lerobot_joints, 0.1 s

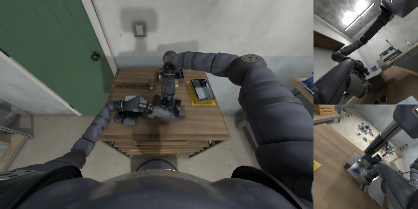R joints 88 13 -108 63 -60 93 48, 522 -81 104, 12 -1 -99, -99 3 -12, 0, tips 17 39 123, 22 52 124, 5 48 123, -10 43 55, -22 42 51. L joints 14 23 -22 83 123 -73 -94, 445 47 84, 0 -86 -52, 0 52 -86, 25, tips 15 -27 124, 24 -67 126, 6 -66 125, -10 -41 66, -22 -39 59. Torso joints 796. Base. Head 0 56. Camera 122 0 615, 56 0 -83, 0 -100 0
{"right_j1.pos": 88.3, "right_j2.pos": 13.0, "right_j3.pos": -108.1, "right_j4.pos": 63.4, "right_j5.pos": -59.9, "right_j6.pos": 92.7, "right_j7.pos": 48.4, "right_grip.pos": 0, "right_thumb_x.pos": 17.4, "right_thumb_y.pos": 38.7, "right_thumb_z.pos": 122.9, "right_index_x.pos": 22.1, "right_index_y.pos": 52.0, "right_index_z.pos": 124.4, "right_middle_x.pos": 5.3, "right_middle_y.pos": 48.3, "right_middle_z.pos": 122.5, "right_ring_x.pos": -10.2, "right_ring_y.pos": 43.3, "right_ring_z.pos": 55.4, "right_little_x.pos": -21.9, "right_little_y.pos": 41.8, "right_little_z.pos": 50.7, "left_j1.pos": 13.6, "left_j2.pos": 23.3, "left_j3.pos": -21.7, "left_j4.pos": 83.1, "left_j5.pos": 123.2, "left_j6.pos": -73.4, "left_j7.pos": -93.6, "left_grip.pos": 26, "left_thumb_x.pos": 15.1, "left_thumb_y.pos": -27.0, "left_thumb_z.pos": 124.4, "left_index_x.pos": 23.8, "left_index_y.pos": -67.0, "left_index_z.pos": 125.6, "left_middle_x.pos": 5.8, "left_middle_y.pos": -66.4, "left_middle_z.pos": 124.9, "left_ring_x.pos": -9.8, "left_ring_y.pos": -40.5, "left_ring_z.pos": 66.1, "left_little_x.pos": -21.5, "left_little_y.pos": -38.9, "left_little_z.pos": 59.3, "t1.pos": 795.9, "forward.pos": 0.0, "left.pos": 0.0, "turn_left.pos": 0.0, "pan.pos": 0.1, "tilt.pos": 56.0}

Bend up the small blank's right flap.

{"right_j1.pos": 88.2, "right_j2.pos": 14.0, "right_j3.pos": -108.6, "right_j4.pos": 66.5, "right_j5.pos": -62.0, "right_j6.pos": 89.2, "right_j7.pos": 49.8, "right_grip.pos": 0, "right_thumb_x.pos": 20.4, "right_thumb_y.pos": 72.2, "right_thumb_z.pos": 104.3, "right_index_x.pos": 19.0, "right_index_y.pos": 33.3, "right_index_z.pos": 114.7, "right_middle_x.pos": 4.3, "right_middle_y.pos": 35.4, "right_middle_z.pos": 114.1, "right_ring_x.pos": -10.5, "right_ring_y.pos": 42.8, "right_ring_z.pos": 55.6, "right_little_x.pos": -21.4, "right_little_y.pos": 41.7, "right_little_z.pos": 50.7, "left_j1.pos": 13.7, "left_j2.pos": 23.3, "left_j3.pos": -21.7, "left_j4.pos": 83.0, "left_j5.pos": 123.1, "left_j6.pos": -73.4, "left_j7.pos": -93.6, "left_grip.pos": 26, "left_thumb_x.pos": 14.4, "left_thumb_y.pos": -26.4, "left_thumb_z.pos": 123.9, "left_index_x.pos": 24.0, "left_index_y.pos": -66.5, "left_index_z.pos": 125.6, "left_middle_x.pos": 6.1, "left_middle_y.pos": -65.7, "left_middle_z.pos": 124.9, "left_ring_x.pos": -9.8, "left_ring_y.pos": -40.5, "left_ring_z.pos": 66.0, "left_little_x.pos": -21.2, "left_little_y.pos": -39.0, "left_little_z.pos": 59.2, "t1.pos": 795.8, "forward.pos": 0.2, "left.pos": 0.0, "turn_left.pos": 0.0, "pan.pos": 0.1, "tilt.pos": 55.9}
